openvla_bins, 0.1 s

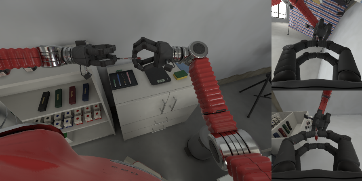R -16 -131 446, -100 3 -3, 0 -64 -77, 2, tips 18 -9 130, 18 9 131, -18 6 129, -18 -6 129. L -66 -129 427, 100 -4 1, -2 -49 87, 0, tips 18 8 130, 18 -8 130, -18 -6 129, -18 6 129. Camera 1486, 0 -64 -77

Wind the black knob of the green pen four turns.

128 128 128 128 128 128 0 128 128 128 128 128 128 128 128 128 128 128 128 128 130 126 169 127 130 0 128 128 128 128 128 128 128 128 128 128 128 128
